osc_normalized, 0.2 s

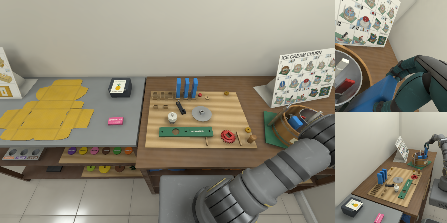R 348 -557 1054, 8 -8 -99, 65 -75 12, 43, tips 13 12 104, 20 68 105, 5 68 105. Base. Head 0 52. Camera 14 157 1542, 61 0 -79, 0 -100 0

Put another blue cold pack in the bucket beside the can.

[0.000, -0.003, -0.110, 0.000, 0.000, 0.000, 0.31, 0.000, 0.000, 0.000, 0.000, 0.000, 0.000, 0.000, 0.000, 0.000, 0.000, 0.000, 0.000, 0.000, 0.000]
